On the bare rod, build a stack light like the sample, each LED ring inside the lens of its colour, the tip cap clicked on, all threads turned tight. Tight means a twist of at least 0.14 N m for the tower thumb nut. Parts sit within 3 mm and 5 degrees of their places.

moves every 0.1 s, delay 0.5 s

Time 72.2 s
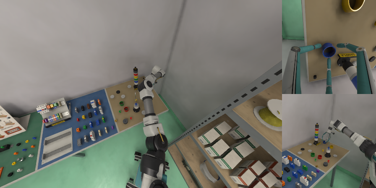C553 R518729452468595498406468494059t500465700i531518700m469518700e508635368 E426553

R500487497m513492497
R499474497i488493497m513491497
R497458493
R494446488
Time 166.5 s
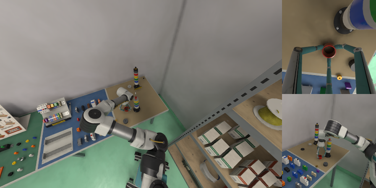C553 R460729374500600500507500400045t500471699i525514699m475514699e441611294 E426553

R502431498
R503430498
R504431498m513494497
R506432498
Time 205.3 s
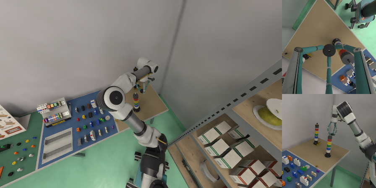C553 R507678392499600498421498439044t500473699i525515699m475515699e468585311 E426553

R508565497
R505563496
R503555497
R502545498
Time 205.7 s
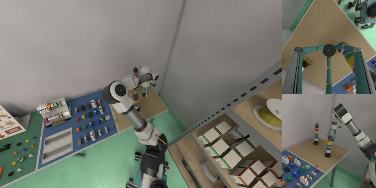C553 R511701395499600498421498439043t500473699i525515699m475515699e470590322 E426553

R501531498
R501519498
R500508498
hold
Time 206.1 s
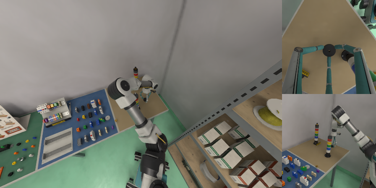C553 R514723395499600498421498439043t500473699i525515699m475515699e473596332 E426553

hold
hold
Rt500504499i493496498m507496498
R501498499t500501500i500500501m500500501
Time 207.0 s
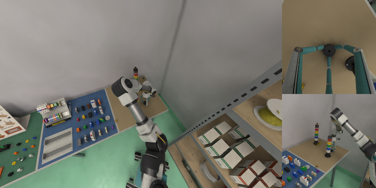C553 R514732394499600499421498439045t500472699i525515699m474515699e474599336 E426553

R500447498t500491500i507503500m493504500e494486480
R500438498e493484476
R500434498i502501500m498501500e495484476
R499433498e495485476
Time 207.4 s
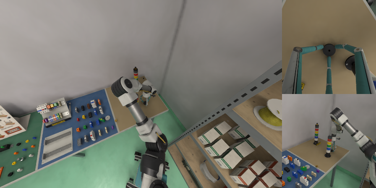C553 R514729394499600499421498439050t500469699i527516699m473516699e474598334 E426553

R498433497500500499500e497486477
R497433496
R495433495
R493437493500500500500
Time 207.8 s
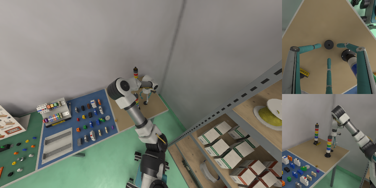C553 R513710394499600499421499439066t500461699i534520699m466520699e471592325 E426553

R490442491
R483449486
R476453481500500500500e492494473
R469455474e489495467
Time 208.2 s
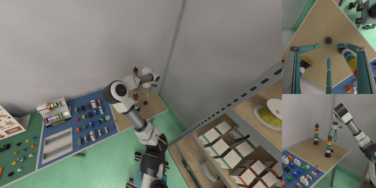C553 R512686394500600500421500439066t500461699i534520699m466520699e470586316 E426553

R466455471e489496464
R464458469500500500500
R465465470
R470479474
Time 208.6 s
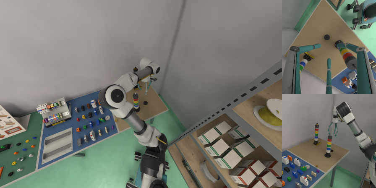C553 R507668390500600500421500439066t500461699i534520699m466520699e467583306 E426553

R477494480
R487514489
R495529495e491508502
R500538498e491509506
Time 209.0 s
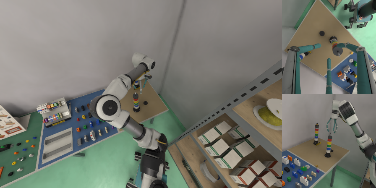C553 R493653379500600501421501439066t500461699i534520699m466520699e463582292 E426553

R501539499e492508506
R501533498
R501526499
R501515499
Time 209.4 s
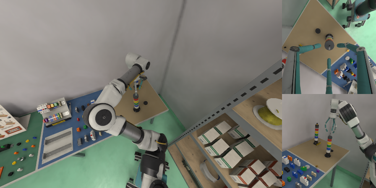C553 R488658376500600500421500439066t500461699i534520699m466520699e460585287 E426553

hold
hold
R501499498
hold
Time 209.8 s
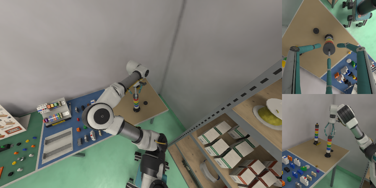C553 R488669376500600500421500439066t500461699i534520699m466520699e457587289 E426553

hold
Rt500505500i495497500m504497500
Rt500510500i491494500m509494500
Rt500511500i490494500m510494500
Rt500502500i496498500m504498500
Rt500505499i492496498m508496498
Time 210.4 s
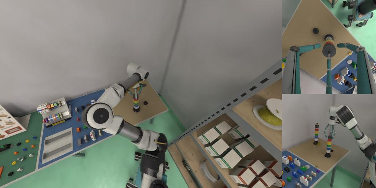C553 R488671376500600500421500439066t500461699i534520699m466520699e457588289 E426553

Rt500510497i487492496m513493496
R501493499i486492496m513493496
R501483498t500509498
R501473498
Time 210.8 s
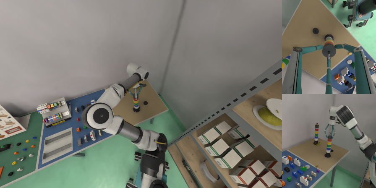C553 R488671376500600500421500439048t500469699i526515700m473515699e457588289 E426553

R500467498
R501466499
R500466499e509492501
R500466499
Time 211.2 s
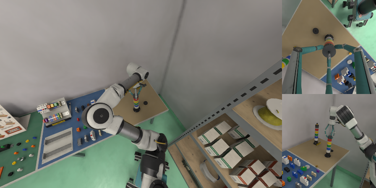C553 R488668376500600500421500439045t500472698i525514699m475515699e457587288 E426553

R497466500
R490472502
R478485506
R467503510
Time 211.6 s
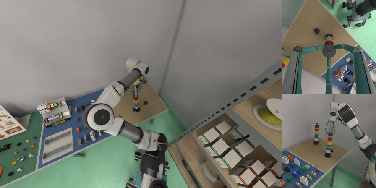C553 R488657376500600500421500439045t500472698i525514699m475514699e459585287 E426553

R458521513e483518512
R456535513e480522511
R459546511e479524510
R465553507e478526507
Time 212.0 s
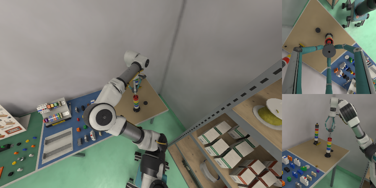C553 R485649377500600500421500439045t500472698i525514699m475514699e460584287 E426553

R471558503e478527505
R475560500e478529504
R478561497e480528504
R478562496e480530503
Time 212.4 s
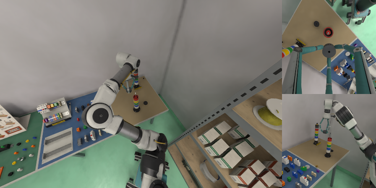C553 R470659382501600500421500439045t500472698i525514699m475514699e454590290 E426553

R477561494e481530502
R479562493e482530502
R481562493
R486563494
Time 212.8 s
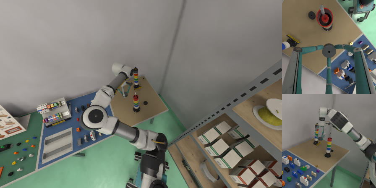C553 R461680383500600500421500439045t500472698i525514699m475514699e447600291 E426553

R491564496m513494497
R495559497
R499551498
R500537499e495519512
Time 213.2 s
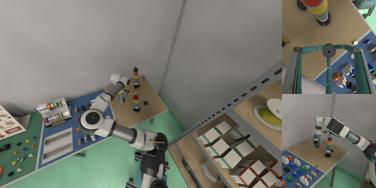C553 R452705381500600500421500439045t500472698i525514699m475514699e441610291 E426553

R501524499
R501512499
R501505498
hold
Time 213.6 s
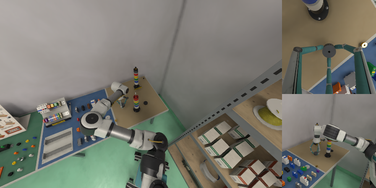C553 R450725380500600500421500439045t500472698i525514699m475515699e436621293 E426553

hold
hold
R500498499t500506499i490495498m510496498
Rt500502499i497498499m503498499
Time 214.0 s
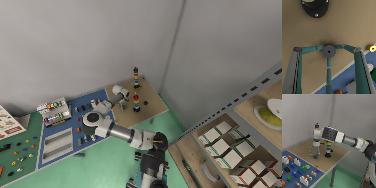C553 R451730380500600500421500439045t500472698i525514699m475515699e435623295 E426553

Rt500499500i501500500m499500500
R501496499t500499500i501501500m499501500
R501488499t500498500i501501500m499501500
R500479498t500498500i502501500m498501500
R497475495t500494500i505503500m495503500
R492477491500499500500t500493500i507504500m494504500
R481481481500497500500t500494501
R470483471500495500500
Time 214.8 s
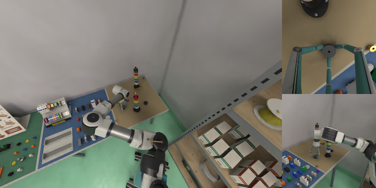C553 R450730380500600500421500439048t500470698i527515699m473516699e436623294 E426553

R460486461500493500500m499500501
R455490457500492500500e501492463
R453496456500491500500m499500500e508480470
R452502457500491500500e514470481
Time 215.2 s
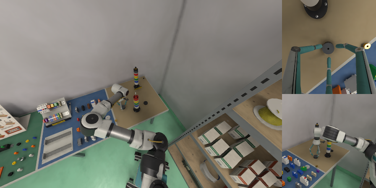C553 R448723379500600500421500438061t500463698i532519699m468519699e436619290 E426553

R454507459500492500500e515470490
R457511462500493500500e511479495
R467513471500495501500e505491497
R478513479500496501500e501498501
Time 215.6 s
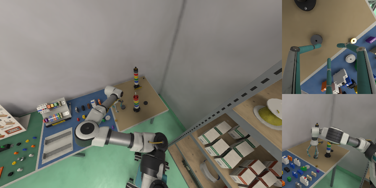C553 R435719366500600500427500432065t500461699i534520699m466519700e437616275 E426553

R489508489e500500504
hold
hold
R501499499
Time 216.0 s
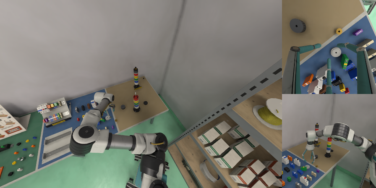C553 R419722353501600501433501425065t500461699i534520699m466520699e440608271 E426553

hold
hold
hold
R500507499
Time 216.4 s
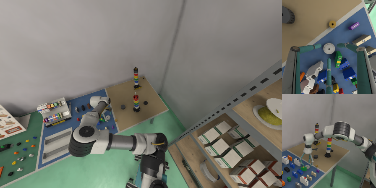C553 R415725349500600501436501424065t500461699i534520699m466520699e441607271 E426553

R498514499499500500500
R498520499
R499518500
R500511499
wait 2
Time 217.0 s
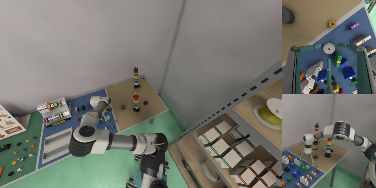C553 R414726349500600500435500424065t500461699i534520699m466520699e440608272 E426553

R501499499
hold
hold
Rt500499500
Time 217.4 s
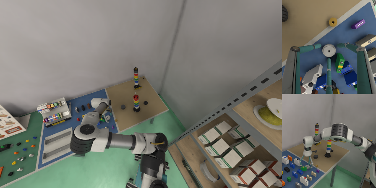C553 R414732349500600499435500424065t500461699i534520699m466520699e439611274 E426553

Rt500505500i496497500m504497500
Rt500511500i491495500m509495500
Rt500511500i490494500m510494500
Rt500503499i496498499m504498499
Rt500506498i491495498m509495498
Rt500511497i486492496m514492496
R501493499
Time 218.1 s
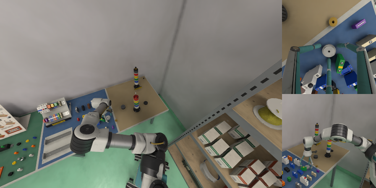C553 R414732349500600500436500424060t500464699i532518699m468518699e439611274 E426553

R501485499m513493497
R505473499501498500500
R513463499501496500500
R521454500500493500500e517472497
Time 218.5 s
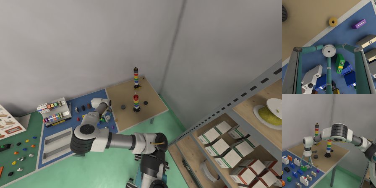C553 R414732349500600500436500424046t500471698i525514699m474515699e439611274 E426553

R528447502500491500500e528457505
R533443503500489500500e532455506
R536442505500487500500e533458503
R538443506500486499500e530466500
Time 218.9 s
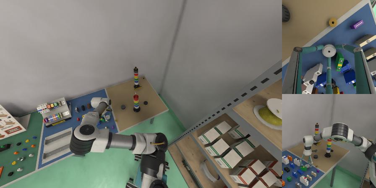C553 R415727349500600500436500423045t500472698i525514699m475515699e441607271 E426553

R538444508500484499500
R540446510500483499500
R542447511500482500500
R544449513500482500500
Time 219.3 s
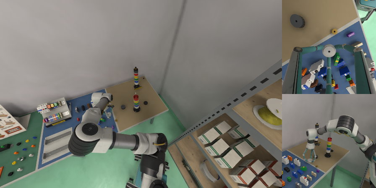C553 R424709350499600500445500416045t500472698i525514699m475515699e451592271 E426553

R545451515500481499500e528479509
R547454517500482499500
R549456518500483499500
R551458519500485500500m512492497e525484514
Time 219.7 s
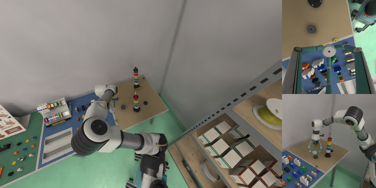C553 R437690354500600500462500407045t500472698i525514699m475515699e463581271 E426553

R553461520500486500500e511492513
R552464520500487499500e496501513
R550466520500489499500e487507515
R544470517500491499500e485509516
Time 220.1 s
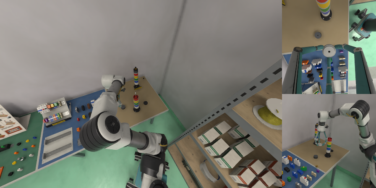C553 R453674359500600500484500401045t500472698i525514699m475515699e474573273 E426553

R535476512500494500500e486509515
R523484507500496499500e489508512
Re493505509
R504496500
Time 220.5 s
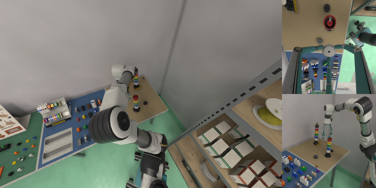C553 R472660368499600500502500400045t500472698i525514699m474514699e476572276 E426553

hold
hold
hold
hold
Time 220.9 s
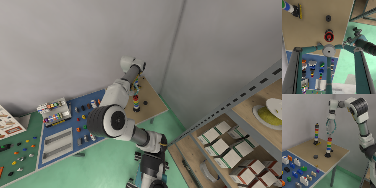C553 R482653371499600500508500400045t500472698i525514699m474514699e473574279 E426553

hold
R506499503e494505510
R512500508e490508517
R517501512499500501500e492507523
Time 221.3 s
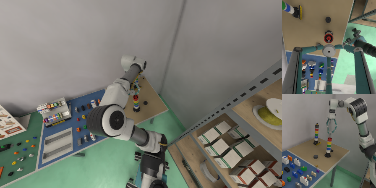C553 R482653371500600500508500400045t500472698i525514699m474514699e473574279 E426553

R518502512e493507524
R514503507e492508519
R507504503e489509512
R501506499e490508507
R500507498
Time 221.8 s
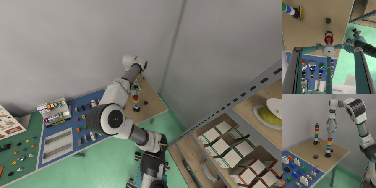C553 R486654374500600499508499400045t500472698i525514699m474514699e471575283 E426553

R501515498
R501524499
R501532499
R501535499
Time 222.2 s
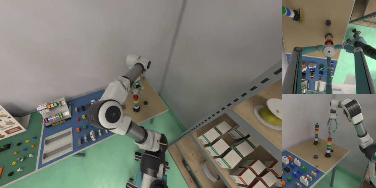C553 R488655376499600499508499400045t500472698i525514699m474514699e468578286 E426553

R501530498t500508499i487492497
R501523498
R501514498
R501509498
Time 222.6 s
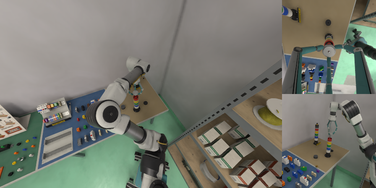C553 R488663376499600499508499400045t500472698i525515699m474515699e466579287 E426553

R500504499
hold
hold
Rt500507499i491494498m510494498
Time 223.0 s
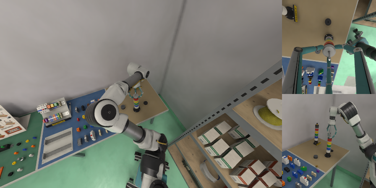C553 R489672376499600499508499400045t500471699i525514699m474514699e464581289 E426553

Rt500502499i497498499m503498499
Rt500499500i501500500m499500500
R501497499t500499500i501501500m499500500
R500489498t500498500i501501500m498501500
R497480496t500497500i502501500m498501500e504496496
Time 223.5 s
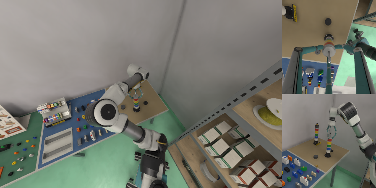C553 R488673376499600499508499400046t500471699i526514699m474515699e463582289 E426553

R487475489t500494500i505503500m495503500
R477478482t500493500i506503500m495503500
R468488479i505503500
R462500481500499500500m498502500
R461519489
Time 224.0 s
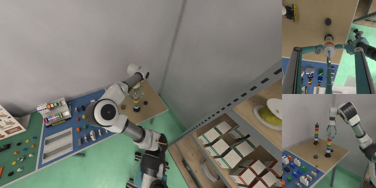C553 R488671376499600499508499400050t500469699i527516699m472516699e464581288 E426553

R462536497500499500500
R465551506500499500500e478522512
R468557511501498500500e480522518
R472558516501498501500t500499501
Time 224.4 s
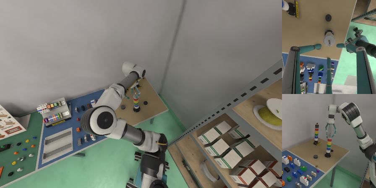C553 R478666370500600499509499400063t500462699i533519699m467519699e461583280 E426553

R475558518501498501500
R477560518501498501500
R478561515501498501500
R479560510501498501500
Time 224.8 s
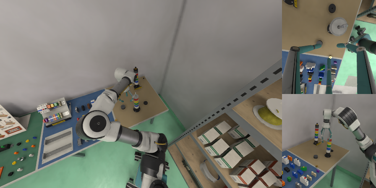C553 R464684372500600499511499401064t500462699i533519699m467519699e454590281 E426553

R481557507
R485546504501499500500
R490534503e492519514
R495518501
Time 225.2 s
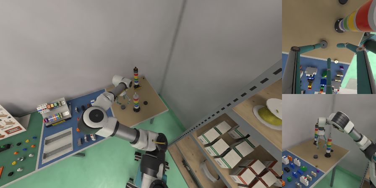C553 R456705378500600499513499401065t500461700i533519699m467519699e447599290 E426553

R499507499
hold
hold
hold
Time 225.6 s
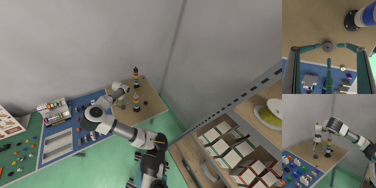C553 R451721380500600500514500401065t500461700i533519699m467519699e443608295 E426553

hold
hold
R501507499
R501515499
